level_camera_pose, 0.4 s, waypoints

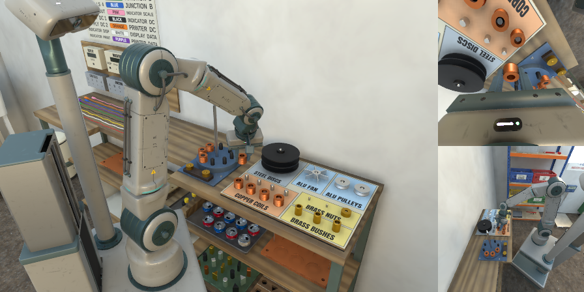R 58 563 914, -6 94 34, -99 0 -16, 32. Base. Camera 668, -2 49 87, 100 4 0
R515641478494594534401500484032 B500500500

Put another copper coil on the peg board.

R544644458503594534400500509020
